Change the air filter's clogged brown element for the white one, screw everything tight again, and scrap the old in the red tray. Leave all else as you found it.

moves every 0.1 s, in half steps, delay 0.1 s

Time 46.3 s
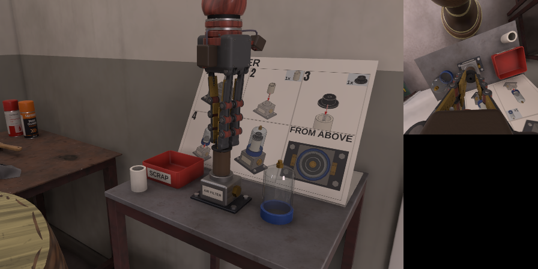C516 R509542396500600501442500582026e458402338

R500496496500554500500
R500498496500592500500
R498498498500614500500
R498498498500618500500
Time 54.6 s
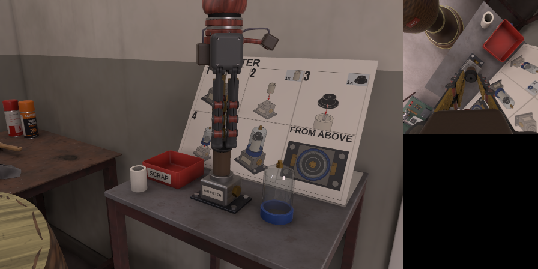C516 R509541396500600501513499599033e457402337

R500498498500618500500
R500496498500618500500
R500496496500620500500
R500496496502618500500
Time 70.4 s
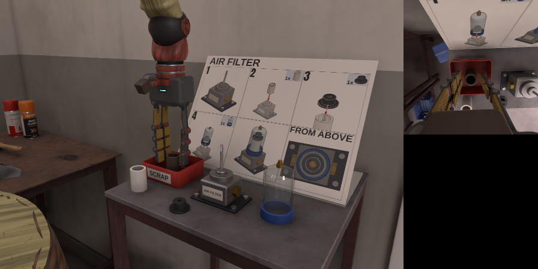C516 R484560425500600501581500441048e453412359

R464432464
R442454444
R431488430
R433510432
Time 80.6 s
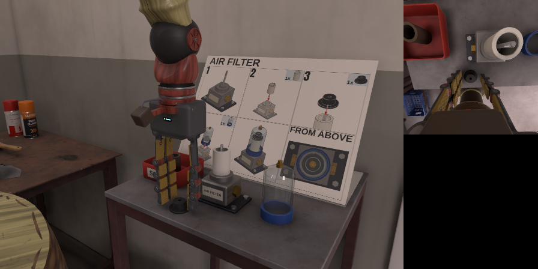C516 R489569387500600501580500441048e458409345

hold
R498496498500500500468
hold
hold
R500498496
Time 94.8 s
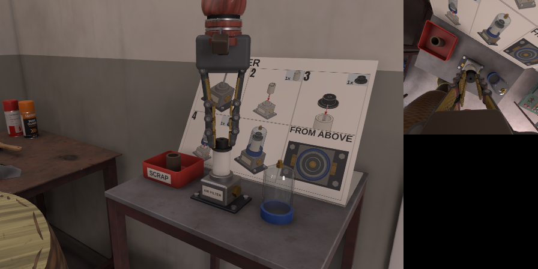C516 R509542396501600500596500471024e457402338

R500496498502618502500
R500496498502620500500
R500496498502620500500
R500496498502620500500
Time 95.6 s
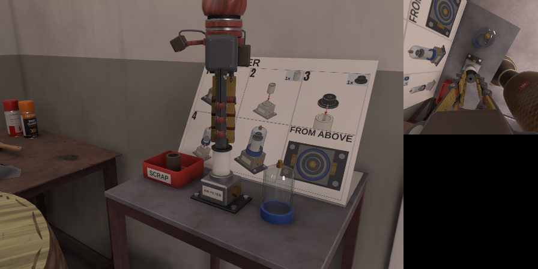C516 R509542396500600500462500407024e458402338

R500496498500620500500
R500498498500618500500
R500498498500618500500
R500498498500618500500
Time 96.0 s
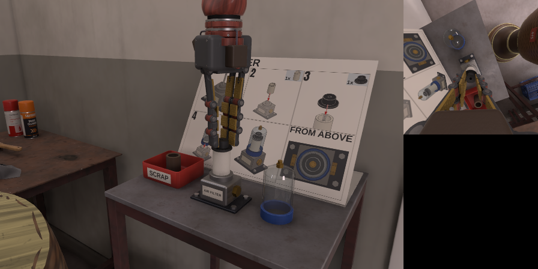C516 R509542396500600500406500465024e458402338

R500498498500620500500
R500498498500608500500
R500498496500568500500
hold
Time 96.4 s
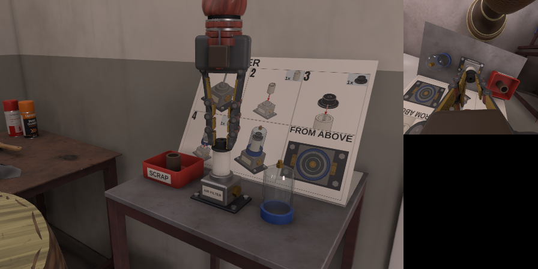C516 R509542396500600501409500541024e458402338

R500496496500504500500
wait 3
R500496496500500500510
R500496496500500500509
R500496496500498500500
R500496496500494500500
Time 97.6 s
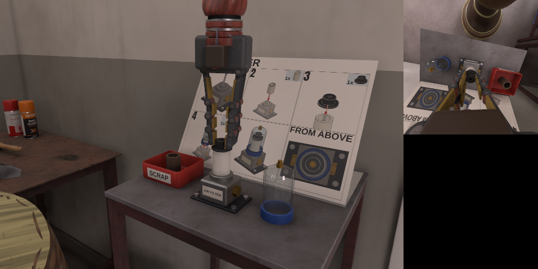C516 R509542396500600501405500532027e458402338

R498498498500388500500
R498498498500384500500
R500496498500384500500
R500496498500384500500
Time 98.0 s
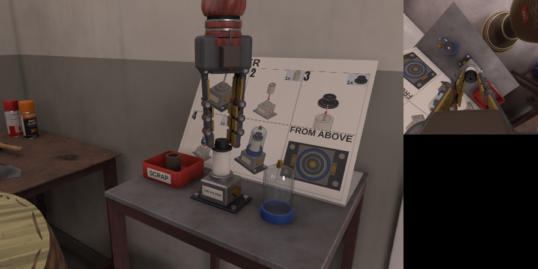C516 R509542396501600501410501456033e457402338

R500496498500384500500
R500496496500384500500
R500496496500384500500
R500496496500384500500
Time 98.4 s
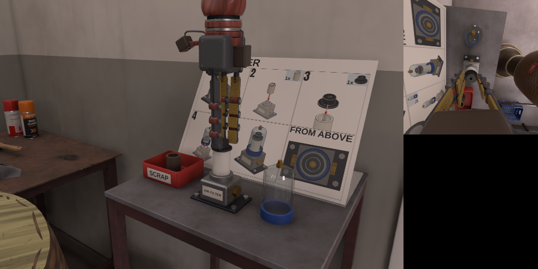C516 R509542396501600501470501405033e457402338

R500498498500384500500
R500498498500384500500
R498498498500384500500
R498496496500384500500
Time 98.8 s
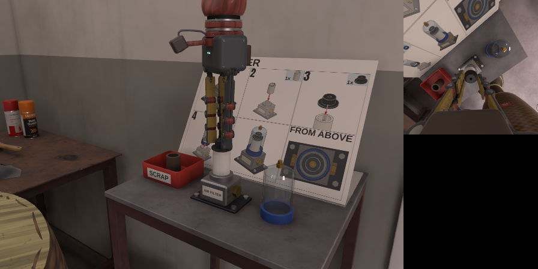C516 R509542396500600501549500413033e458402338

R500496496500384500500
R500496496500384500500
R500498498500384500500
R500498498500384500500
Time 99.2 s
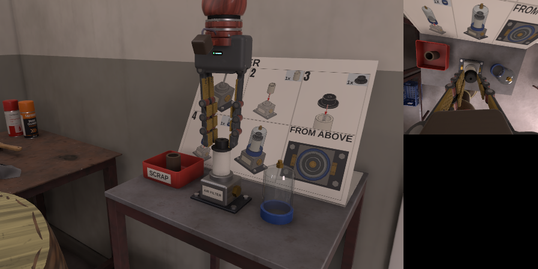C516 R509542396500600501597500475033e458402338

R500496498500384500500
R500496496500384498500
R498496496502384498500
R498498496500384500500
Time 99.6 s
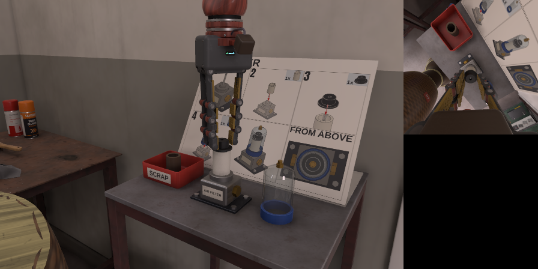C516 R509542396501600500585499553033e457402338

R500496498500384500500
R500496498500382500500
R500496498500384500500
R500496496500384500500
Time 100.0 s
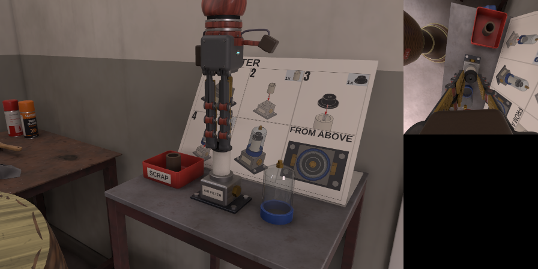C516 R509542396500600501519499598033e458402338

R500498498500384500500
R500498498502390500500
R498498498502428500500
hold
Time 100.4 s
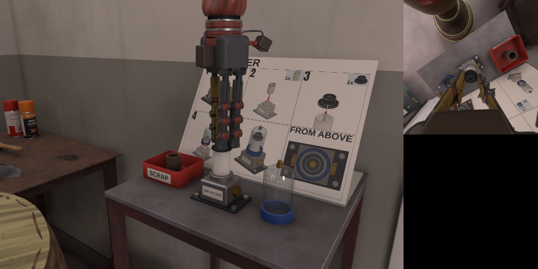C516 R509542396500600501445499584033e458402338

R500496496500496500500
hold
hold
hold
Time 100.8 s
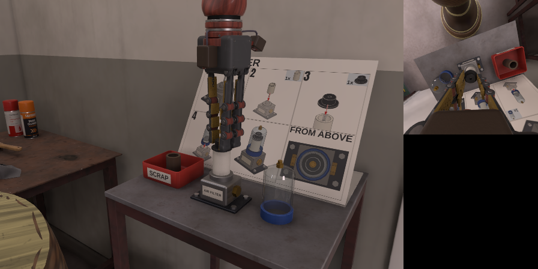C516 R509542396500600501441499581033e458402338

R498496498500500500483
hold
hold
hold
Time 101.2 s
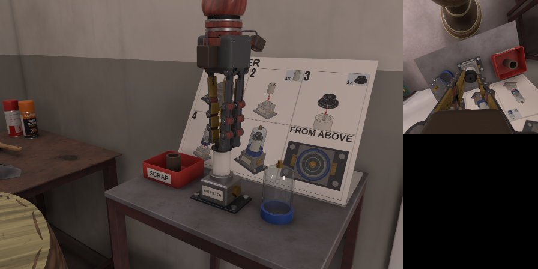C516 R509542396500600501441500581025e458402338

hold
hold
hold
hold
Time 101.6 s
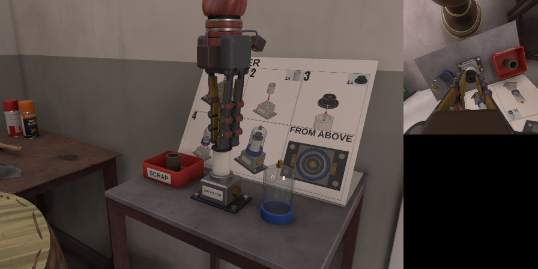C516 R509542396500600501441500581024e458402338

R500496496500508500500
R500496496500546500500
R500496496500590500500
R498496496500614500500
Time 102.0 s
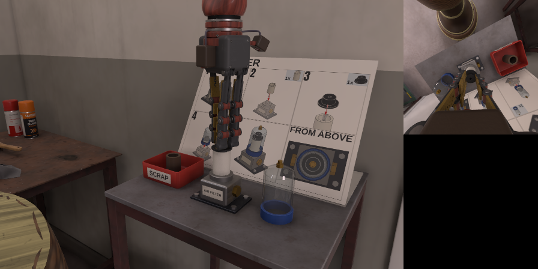C516 R509542396500600501478499597024e458402338

R498496496500618500500
R498496496500618500500
R498496496500618500500
R498496496500618500500
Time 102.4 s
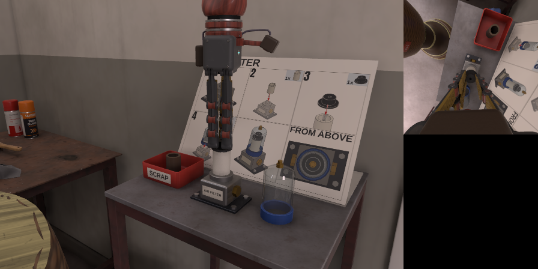C516 R509542396500600501548499588024e457402338

R498496498500618500500
R498496498500620500500
R498496498500620500500
R498496498500618500500
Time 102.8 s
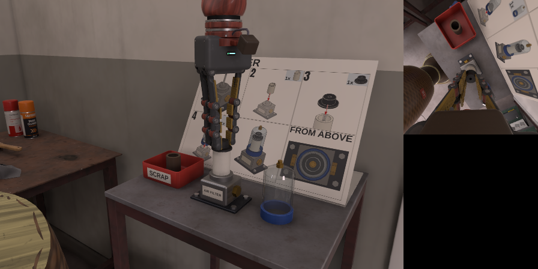C516 R509542396501600500597499524024e457402338

R498496498502618500500
R498496498502618500500
R498496498502620500500
R498496498500620502500
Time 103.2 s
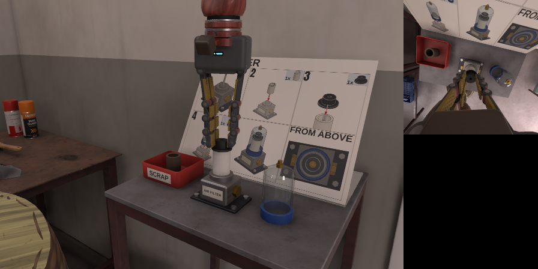C516 R509542396501600501583500445024e457402338

R498496498500618502500
R498496498502618500500
R498496498502618500500
R500496498502620500500
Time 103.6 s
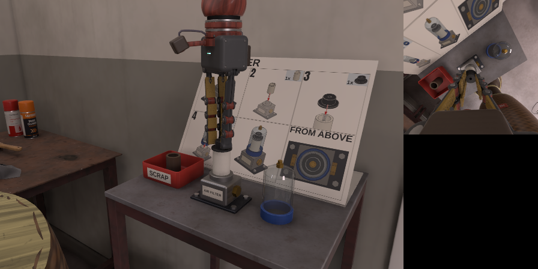C516 R509542396501600500516500401024e457402338

R500496498502620500500
R500496498502620500500
R500496498502618500500
R500496498502618500500
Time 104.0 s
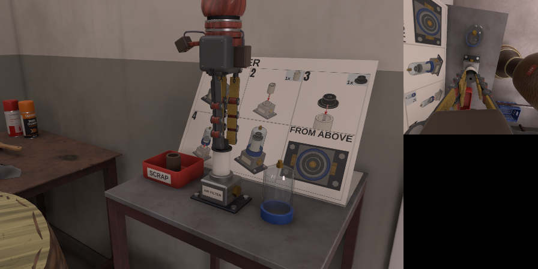C516 R509542396500600500437500422024e458402338

R500496498502618500500
R500496498502618500500
R500496498502620500500
R500496498502620500500
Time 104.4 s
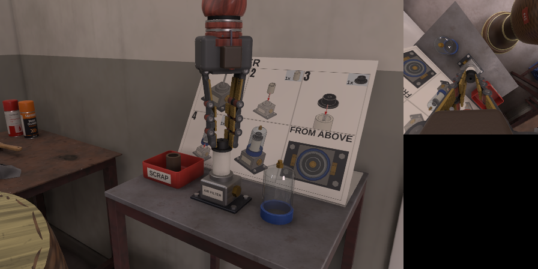C516 R509542396500600501400500494024e458402338

R500496498500612500500
R500496496500572500500
R500496496500530500500
hold
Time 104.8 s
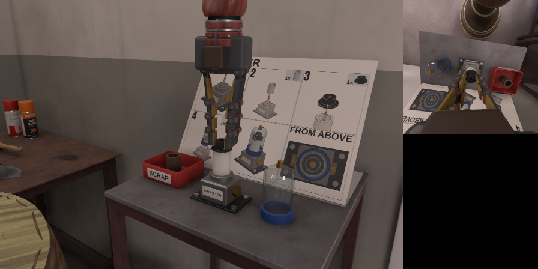C516 R509542396500600501411500545024e458402338

hold
R500496496500498500510
R500496496500498500509
R500496496500498500500
R500496496500496500500
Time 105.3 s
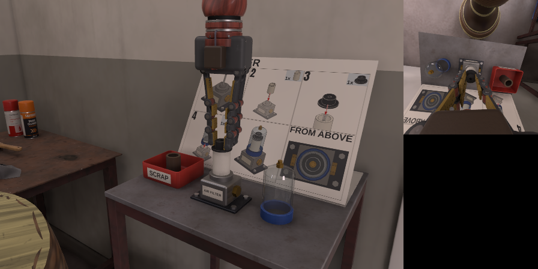C516 R509542396500600501410500545028e458402338

R498498498500486500500
R498498498500470500500
R498498498500436500500
R500496498500406500500
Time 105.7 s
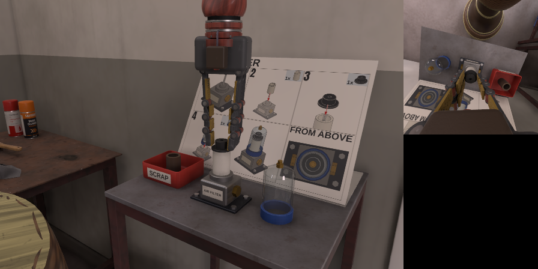C516 R509543396500600501403500523033e458402338

R500496498500388500500
R500496496500384500500
R500496496502384500500
R500496496502384500500
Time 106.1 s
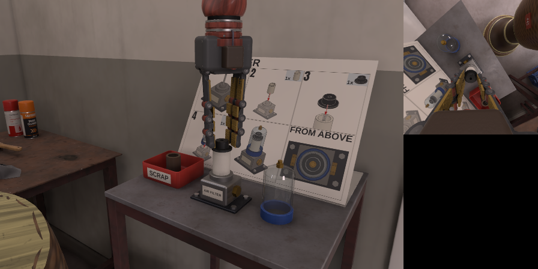C516 R509542396500600501421501439033e458402338

R500498496500384500500
R500498498500384500500
R498498498500384500500
R500496498500384500500
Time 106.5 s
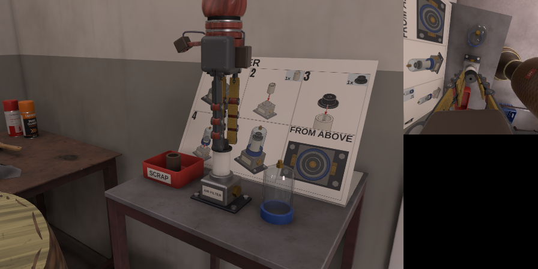C516 R509543396500600501480501402033e458402338

R500496496500384500500
R500496498500384500500
R498496496500384500500
R498496498500384500500
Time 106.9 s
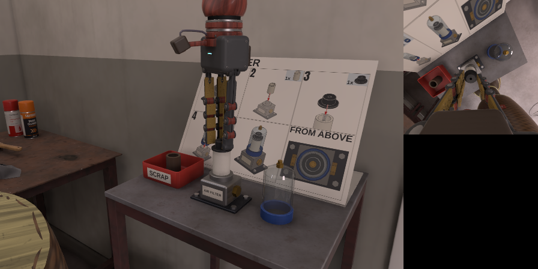C516 R509542396500600500557500418033e458402338

R500496496502384500500
R500498498502384500500
R500498496500384500500
R500498498500384498500
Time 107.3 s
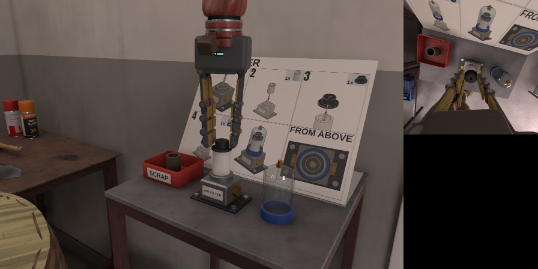C516 R509542396500600501599500485033e458402338

R500496498500384498500
R500496496500384500500
R500496496500384500500
R500498498500384500500
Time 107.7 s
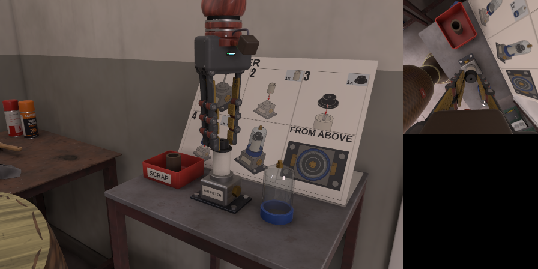C516 R509542396500600501579500562033e458402338

R498498498500384500500
R498496498500384500500
R500496496502384500500
R500496496502384500500
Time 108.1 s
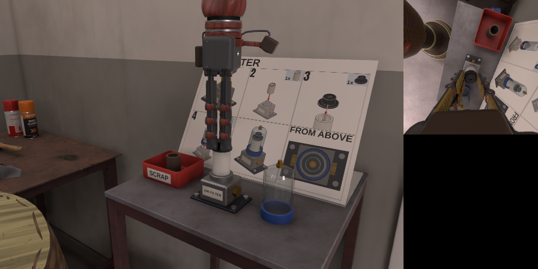C516 R509542396500600501509499600033e458402338

R500496496500384500500
R500496498500390500500
R500498498500428500500
hold
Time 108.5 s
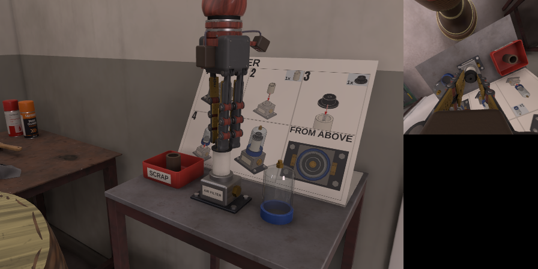C516 R509542396500600501443500582033e458402338

hold
hold
R498496498500500500483
hold
R500496498
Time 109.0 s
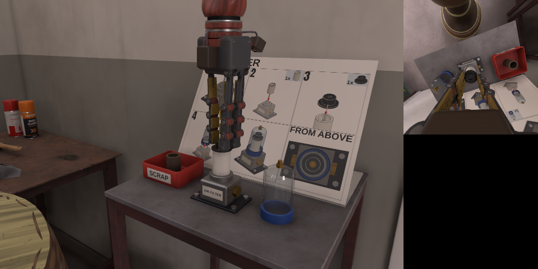C516 R509542396500600500441500581033e458402338

hold
hold
hold
hold
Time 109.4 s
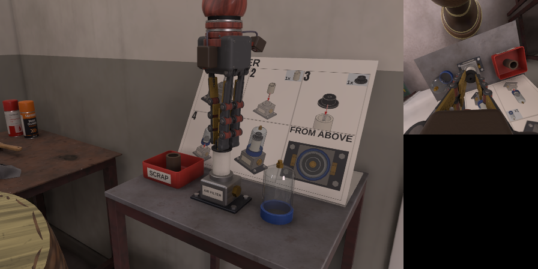C516 R509542396500600500441500581024e458402338

hold
hold
hold
R500496496502524500500
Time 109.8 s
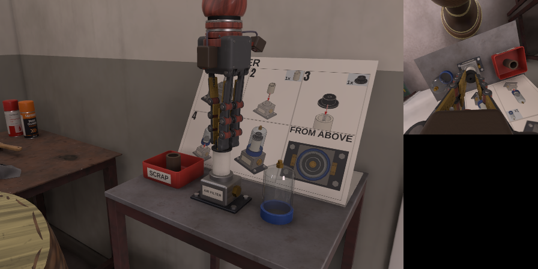C516 R509542396500600500442500581024e458402338

R498496496502566500500
R498496496500602500500
R498496496500614500500
R498496496500616500500
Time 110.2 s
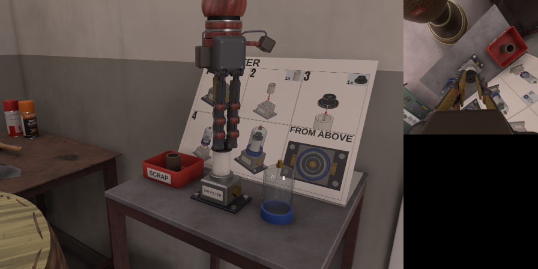C516 R509542396501600501496499600024e457402338

R498496496500616500500
R498496496500616500500
R498496496500616500490
R498496496500616500500
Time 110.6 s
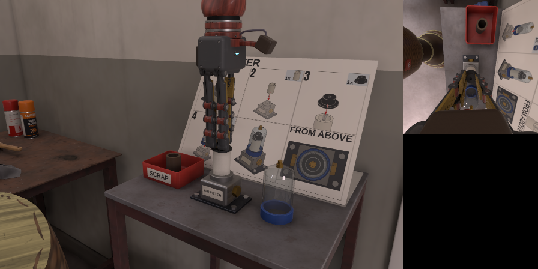C516 R509543396501600501570499571024e457402338

R498496496500616500500
R498496496502616500500
R498496496502616500500
R498496498502616500500
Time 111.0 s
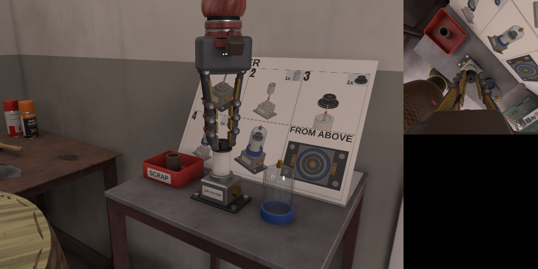C516 R509543396501600501600499499024e457402338

R498496498500616502500
R498496498500616502500
R498496498500616500500
R498496498502606500500
